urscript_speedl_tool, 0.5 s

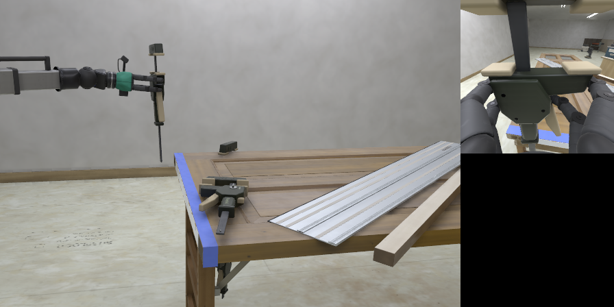R -266 172 1616, 94 10 32, 32 -6 -94, 126, tips 18 -70 146, 18 79 142, -18 26 147, -18 -67 147. Camera 1254, 1 26 97, 100 -2 0

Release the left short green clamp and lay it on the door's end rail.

speedl(in_tool([0.040, -0.035, 0.002, 0.20, 0.17, -0.16]), a=5)
rq_move(15)
set_thumb([0.000, 0.000, 0.000])
set_index([-0.002, 0.000, 0.000])
set_middle([0.000, 0.000, 0.000])
set_ring([0.000, 0.000, 0.000])
